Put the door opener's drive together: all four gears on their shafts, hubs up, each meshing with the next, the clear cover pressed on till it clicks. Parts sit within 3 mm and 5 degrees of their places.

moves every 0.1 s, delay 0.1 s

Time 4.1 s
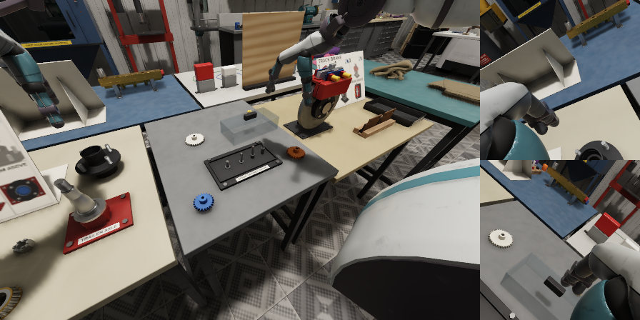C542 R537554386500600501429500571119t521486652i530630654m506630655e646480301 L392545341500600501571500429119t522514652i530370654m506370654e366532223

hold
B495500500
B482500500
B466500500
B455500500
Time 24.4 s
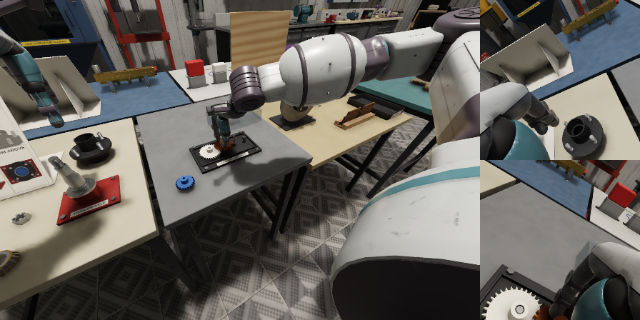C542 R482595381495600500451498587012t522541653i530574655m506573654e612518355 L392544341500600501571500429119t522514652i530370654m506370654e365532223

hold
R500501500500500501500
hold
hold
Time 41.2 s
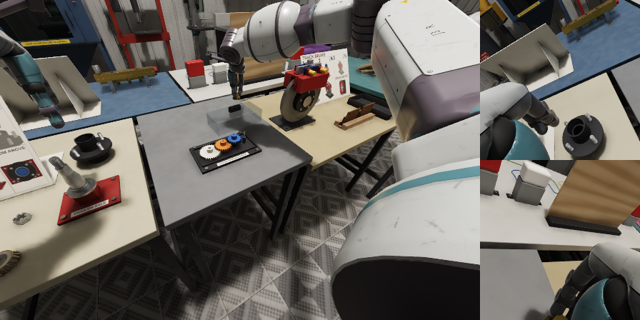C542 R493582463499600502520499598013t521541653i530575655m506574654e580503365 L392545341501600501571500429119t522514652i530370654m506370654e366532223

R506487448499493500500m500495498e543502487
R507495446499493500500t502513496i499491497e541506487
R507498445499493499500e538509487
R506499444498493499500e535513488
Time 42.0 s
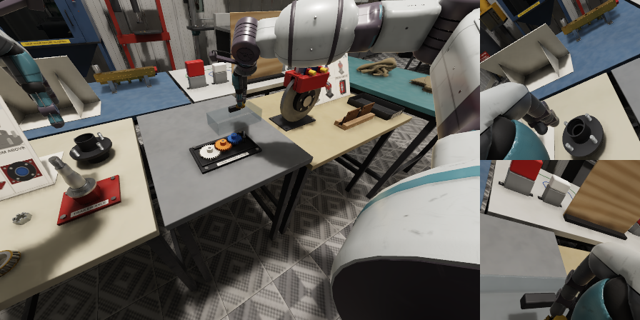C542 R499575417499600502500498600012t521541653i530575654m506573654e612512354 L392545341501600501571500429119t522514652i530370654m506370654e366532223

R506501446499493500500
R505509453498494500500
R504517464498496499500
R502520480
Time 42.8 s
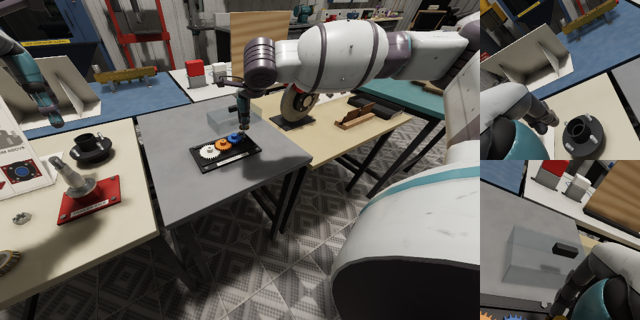C542 R502583393499600501490499599012t521541653i530575654m506573654e621522350 L392545341500600501571500429119t522514652i530370654m506370654e366532223

hold
hold
hold
R500503500501500501500
R500505499502500502500
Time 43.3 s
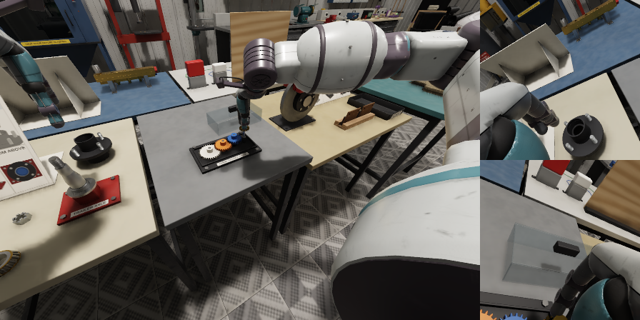C542 R502584393499600501490499599012t521541653i530575654m506573654e621522350 L392545341500600501571500429119t522514652i530370654m506370654e366532223

R501506499502500502500
R501505500
R500506500
R500507500
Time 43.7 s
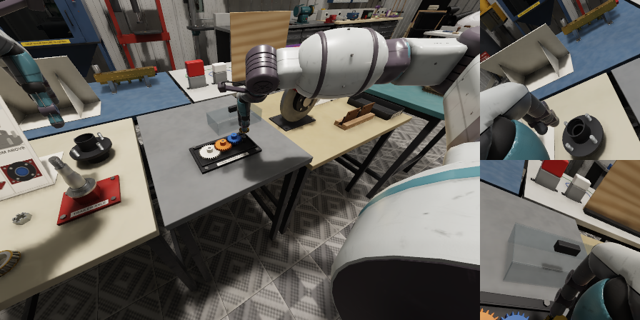C542 R502586393497600503490497599012t521541653i530575654m506573654e622524350 L392545341500600501571500429119t522514652i530370654m506370654e366532223

R500508500
R500510500
R500508500500498500500
R500505500500495500500
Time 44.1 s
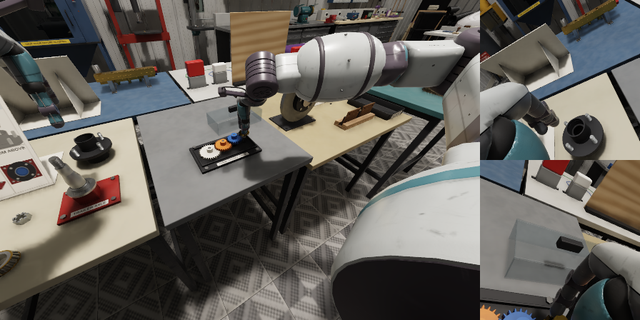C542 R502590393497600503490497599012t521541653i530575654m506573654e622525350 L392545341500600501571500429119t522514652i530370654m506370654e366532223

R500502499500490500500
R500502499500484501500
R500502500500482501500
R500502500500482501500
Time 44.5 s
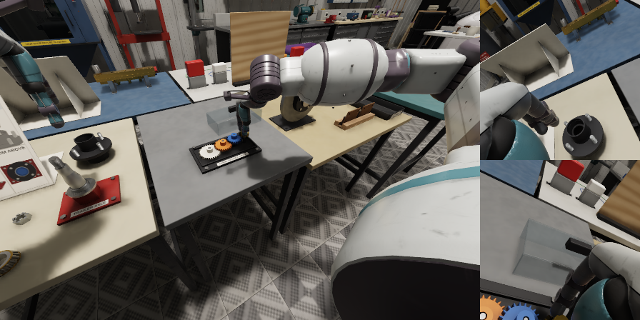C542 R502591393497600502472497596012t521541653i530575655m506573654e627532346 L392545341500600501571500429119t522514652i530370654m506370654e366532223

R500502500500483500500
R500503500500486500500
R500503500500492501500
R500503499500497501500
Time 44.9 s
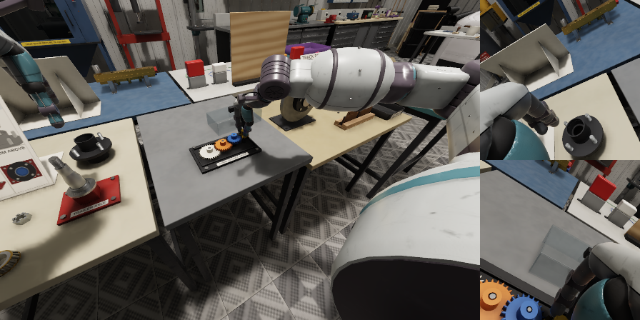C542 R502592393497600502452497587012t521541653i530575654m506573654e631539343 L392545341500600501571500429119t522514652i530370654m506370654e366532223

R499502500
hold
hold
Rt502510497i500493497m500497499
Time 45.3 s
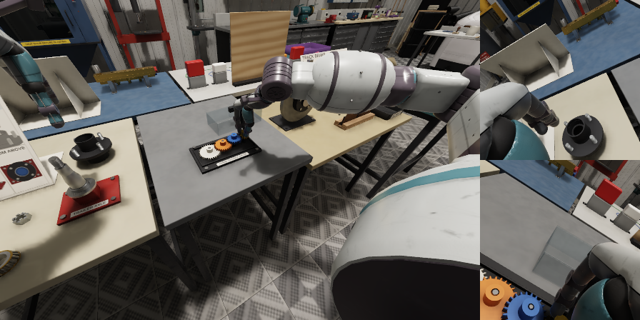C542 R502592393496600502450497587012t521541653i530575654m506573654e631539343 L392545341500600501571500429119t522514652i530370654m506370654e366532223

Rt501503499i500497499m500499499
Rt500499500i500501500m500501500
hold
Ri500501500m500501500
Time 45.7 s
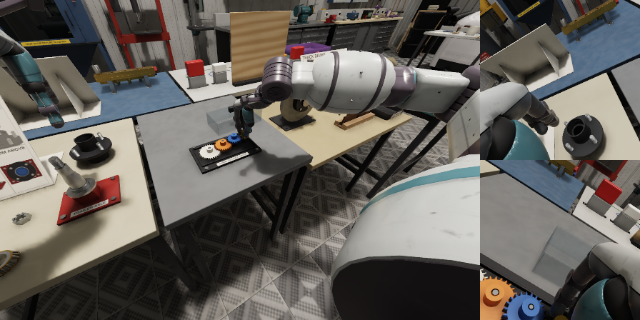C542 R502592393496600502450497587015t521539653i530576654m505574654e631539343 L392545341500600501571500429119t522514652i530370654m506370654e366532223

Rt500499500i500501500m500501500
Rt500497500i500503500m500503500
Ri500503500m500504500
hold
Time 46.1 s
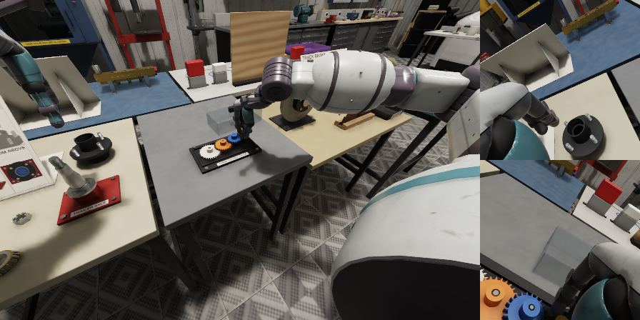C542 R502592393496600502450497587019t521537653i530578654m505576654e631539343 L392545341500600501571500429119t522514652i530370654m506370654e366532223

Rm500503500
R500498500t501499500i500502500m500503500
R500489502t501495500i500505500m500506500
R499479506t500494500i500506500m500506500
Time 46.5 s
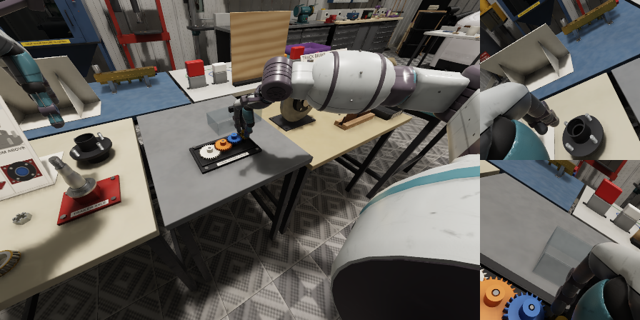C542 R502592393496600502451497587024t521536653i530580654m505581654e631539343 L392545341500600501571500429119t522514652i530370654m506370654e366532223

R495475521500499499500
R491478535500498499500t500498500
R488484547499498499500
R487490552500498499500e475464516
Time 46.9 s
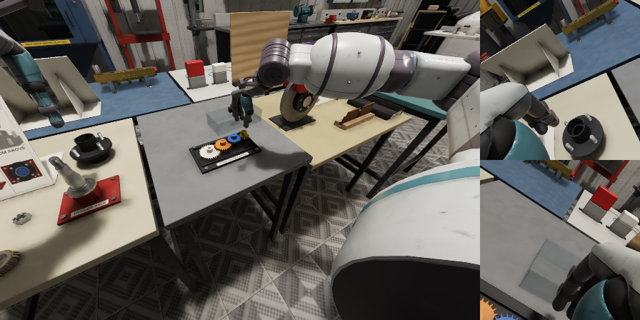C542 R500582403497600501449497586034t521530653i530586654m505586654e624527348 L392545341500600501571500429119t522514652i530370654m506370654e366532223

R486491554500498499500e470467517
R487492552500498499500
R488492549501498499500
R490495542501498500500
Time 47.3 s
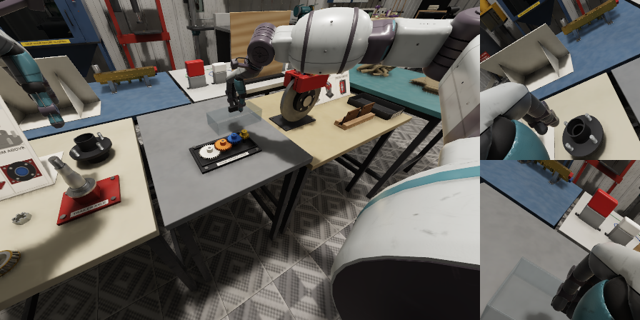C542 R494578426499600500446500584035t521530653i530586654m505586654e611512355 L392544340500600501571500429119t522514652i530370654m506370654e366531223

R493503528
R498509514
R501509505
R501505501
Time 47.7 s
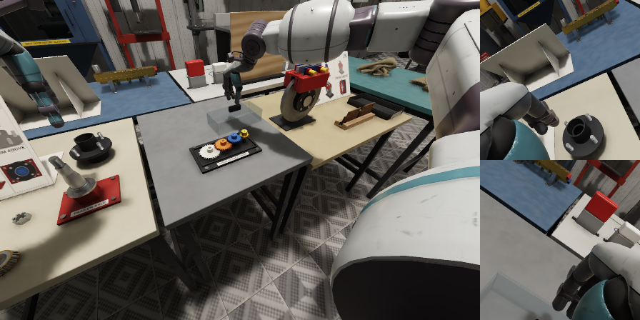C542 R491579436499600500445500583035t521530653i530586654m505586654e605510357 L392545340500600501571500429119t522514652i530370654m506370654e366531223

hold
hold
hold
R500506500t500503500i500497500m501497500
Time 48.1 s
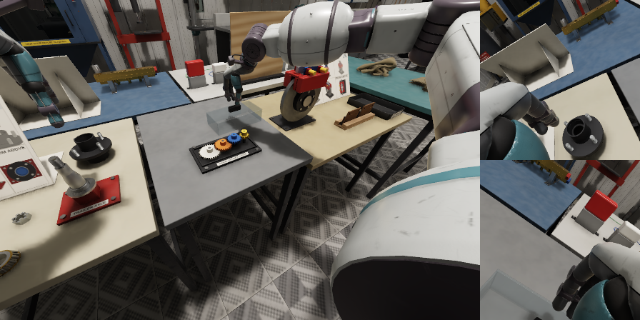C542 R491580436499600500445499583035t521530653i530586654m505586654e606510357 L392544341500600501571500429119t522514652i530370654m506370654e366532223

R500512500t500505500i500496500m501496500
R500517500500500499500i500496500m500496500
R499517500i500499500m499500500
R500514499t501509498i500494499m500498499
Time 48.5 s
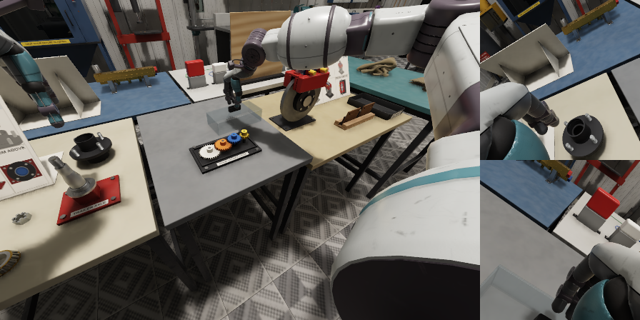C542 R491585436500600501445500583026t521535653i530582654m506582654e604511358 L392544341500600501571500429119t522514652i530370654m506370654e366532223

R500509500t500499500i500501500m500501500
R500505500t501506499i500495499m501497500
Rt499496501i500501501m500500501
Rt500501500i500499500
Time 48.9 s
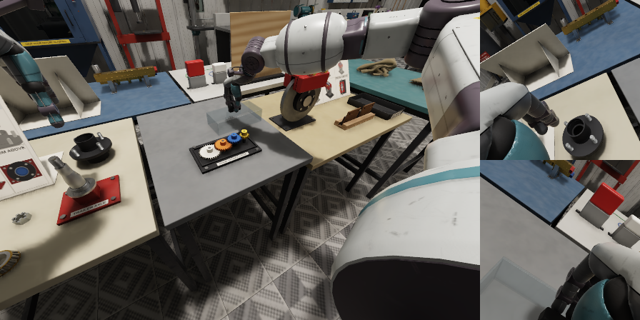C542 R491589436500600501445499583021t522539652i530579654m506581654e604511358 L392544341500600501571500429119t522514652i530370654m506370654e366532223

Rt500508498i500495499m500498499
Rt501517495i500489497m500494498
Rt502521494i500487496m500493498
Rt502517494m500495498
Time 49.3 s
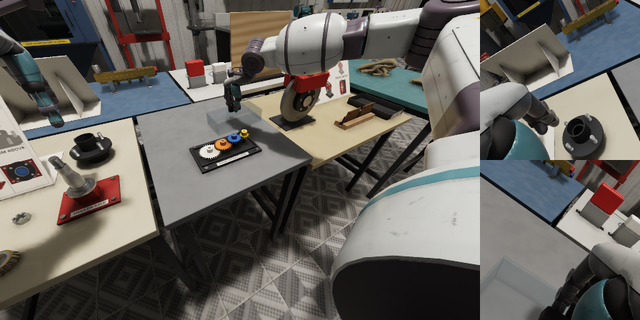C542 R491589436500600501445499583014t522543651i530576654m506578653e604511358 L392544341500600501571500429119t522514652i530370654m506370654e366531223

R500498500t502517495i499487496m500495499
R500488499500499500500
R499477496
R497467486500500500500t502518494i500485495m500494498
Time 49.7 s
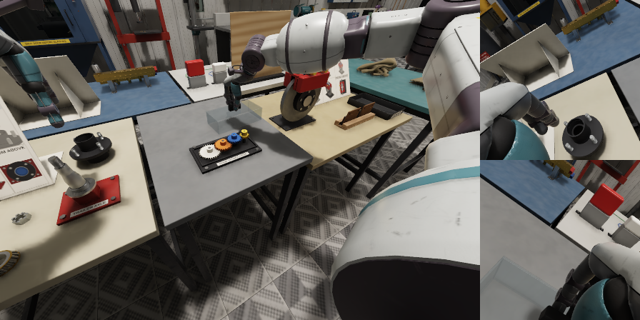C542 R491585435500600501444499583012t522543652i529576654m506577654e605511357 L392545340500600501571500429119t522514652i530370654m506370654e366531222

R495464474500501500500
R494469462e513501493
R493479453500502500500
R492486449
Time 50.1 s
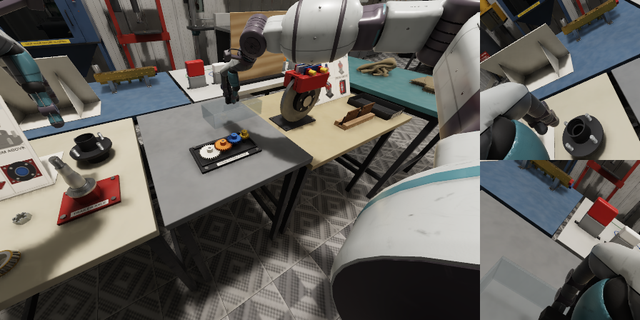C542 R489573420499600501446499584012t521543652i530576654m505577654e611511354 L392545341501600501571500429119t522514652i530370654m506370654e366532223

R492487448
R492487447499501499500
R492488447499502499500
R492495448
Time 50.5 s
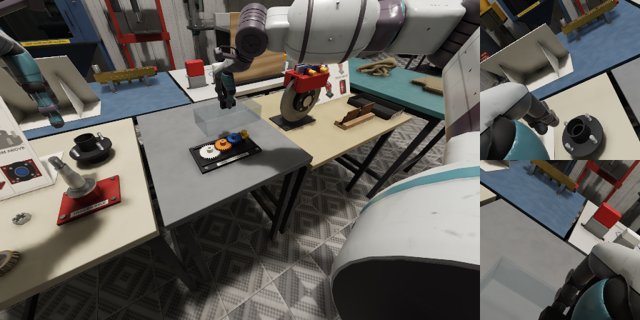C542 R486568398499600501448498585012t521543652i530576654m505577654e614510352 L392545341500600501571500429119t522514652i530370654m506370654e366532223

R492505451
R494519465e497504503
R497528480499501500500e497508504
R499527491e497505503
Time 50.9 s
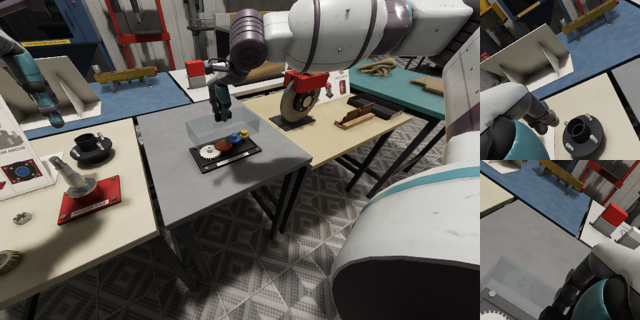C542 R483574383500600501449499586012t521543652i530576654m505577654e613511353 L392545341500600501571500429119t522514652i530370654m506370654e366532223

R499518497
R499508499
R500503499500499500500
R500501500m501493497
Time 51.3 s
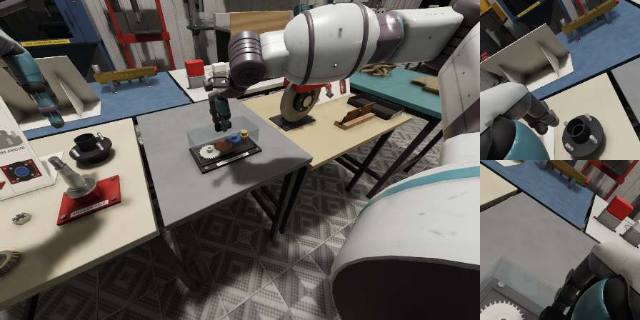C542 R483580382499600501449499586012t521543652i530576654m505577654e613512354 L392545341500600501571500429119t522514652i530370654m506370654e366532223

hold
hold
hold
hold
R501503498501503500500
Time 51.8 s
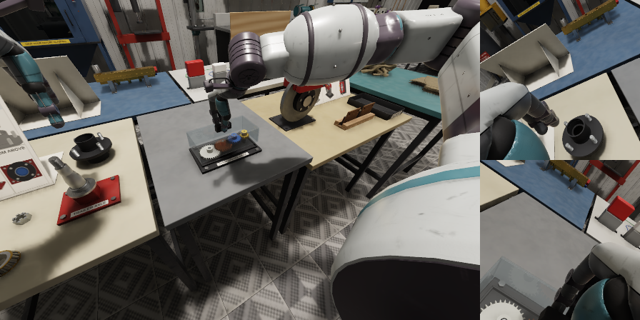C542 R483580382499600501448499586012t522543652i530576654m506577654e613512353 L392545341500600501571500429119t522514652i530370654m506370654e366532223

R501507498502504499500
R501508498502503499500
R500507499
R500506500
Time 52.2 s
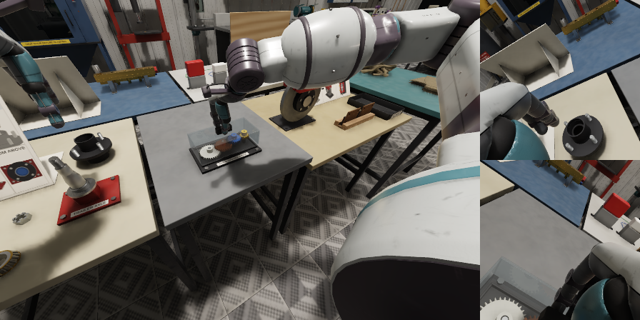C542 R483583381500600503452498588012t522543652i530576654m506577654e611511354 L392545341500600501571500429119t522514652i530370654m506370654e366532223

R500505500
R500505500
R500505500
hold
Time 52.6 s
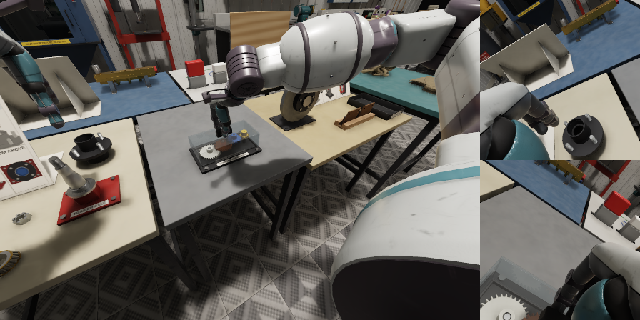C542 R483586382500600503452498588012t522543652i530575654m506577654e611512355 L392545341500600501571500429119t522514652i530370654m506370654e366532223

hold
R500505500
R501509500
R501513500t503519494
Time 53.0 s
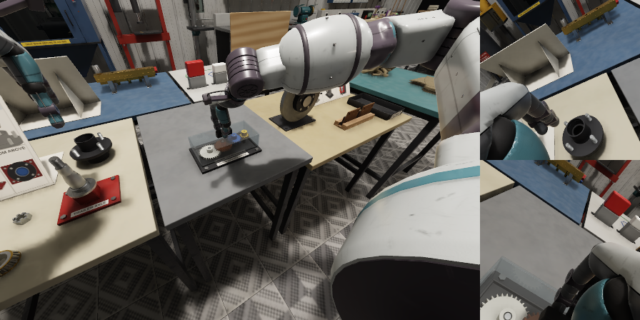C542 R483586382500600503452497588012t521543652i530576654m506577654e610512355 L392545341500600501571500429119t522514652i530370654m506370654e365532223

R501516500
R501517500
R501518500
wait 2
R501513501
R501507500
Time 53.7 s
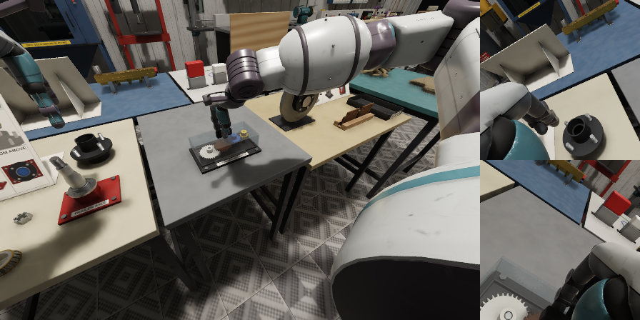C542 R483586382500600503452497588012t521544652i530576654m506577654e610512355 L392545341500600501571500429119t522514652i530370654m506370654e365532223

R500503500
R500499500
R500496500
R500495500
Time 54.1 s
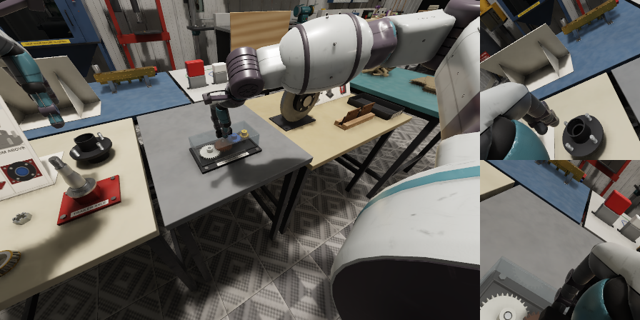C542 R483586381500600503452498588012t522543652i530576654m506577654e611511354 L392545341500600501571500429119t522514652i530370654m506370654e366532223

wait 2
Rt501510497i499493498m500497499
Rt499500500i499500500m500501500
Rt500499500i500501500
hold
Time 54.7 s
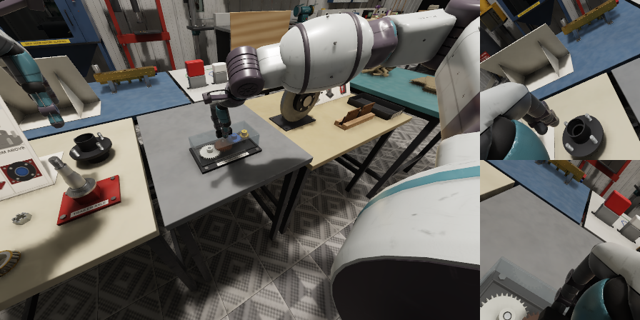C542 R483585382500600503452498588015t521542653i530576654m506578654e611511354 L392545341500600501571500429119t522514652i530370654m506370654e366532223

Rt500500499i501501500m500501500
R500501500t500499500i500501500m500501500
Rt500498500i500502500m500503500
Rm500502500
R500495499t500498500i500503500m500502500
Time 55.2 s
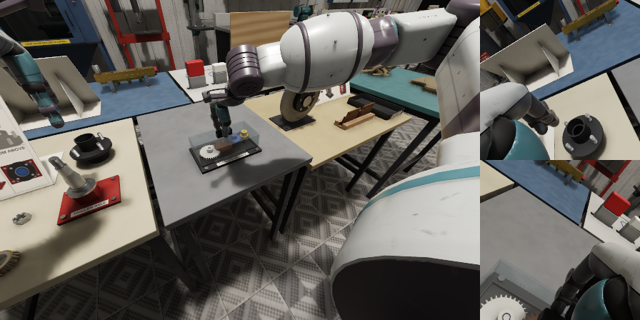C542 R483585382500600503452498588019t521540653i530579654m506580654e611511354 L392545341500600501571500429119t522514652i530370654m506370654e366532223

R500485500t500492500i500506500m500505500
R501473499t500489500i500510500m500509500
R502463496t500486500i500512500m500512500
R506458490t500487500i500512500m500512500
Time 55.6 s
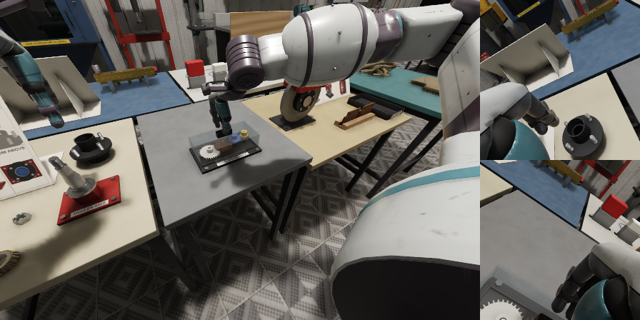C542 R484577381500600503452497588035t521531653i530587654m506587654e612509353 L392545341500600501571500429119t522514652i530370654m506370654e366532223

R510457482t500489500i500510500m500510500e512502493
R513462476m500505500e512505493
R515470473
R514478476
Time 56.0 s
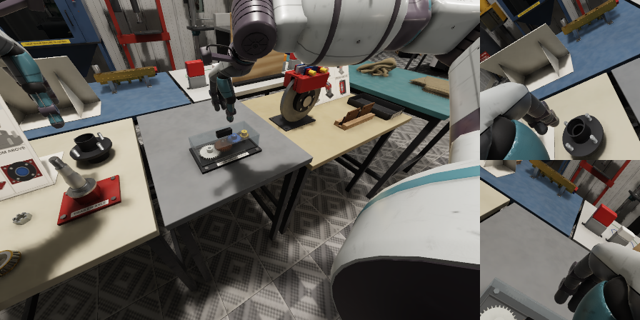C542 R488559373500600503452497588058t521519653i530598654m506598654e618511350 L392545341501600501571500429119t522514652i530370654m506370654e366532223

R511485482
R506492489
hold
R500500499
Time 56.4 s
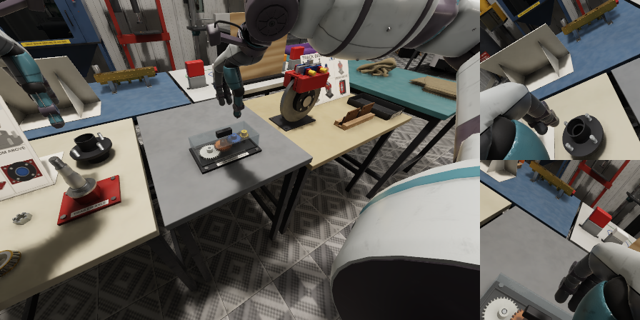C542 R492554367500600503452497588059t521518653i530598654m506598654e620512348 L392545341500600501571500429119t522514652i530370654m506370654e366532223

hold
hold
hold
hold
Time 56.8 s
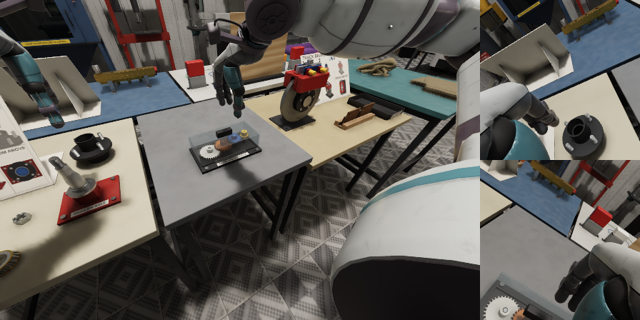C542 R492554366500600503452498588059t521518653i530598654m506598654e620512348 L392545341500600501571500429119t522514652i530370654m506370654e366532223

hold
hold
hold
hold
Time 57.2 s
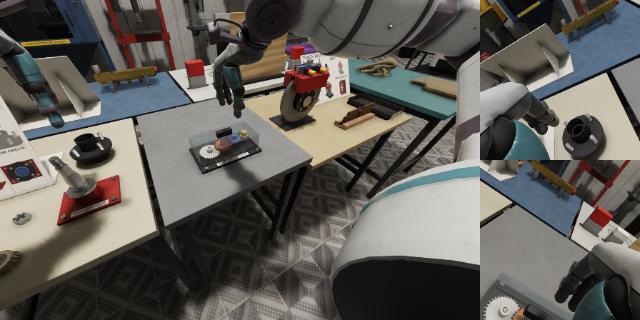C542 R492554366500600503452498588059t521518653i530598654m506598654e620512348 L392545341500600501571500429119t522514652i530370654m506370654e366532223

hold
hold
hold
hold
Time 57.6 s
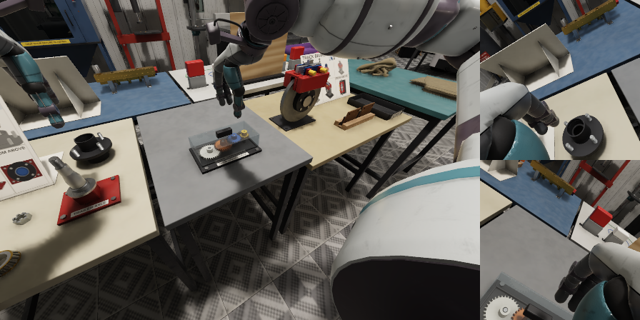C542 R492554366500600503452498588059t521518653i530598654m506598654e620512348 L392545341500600501571500429119t522514652i530370654m506370654e366532223

done
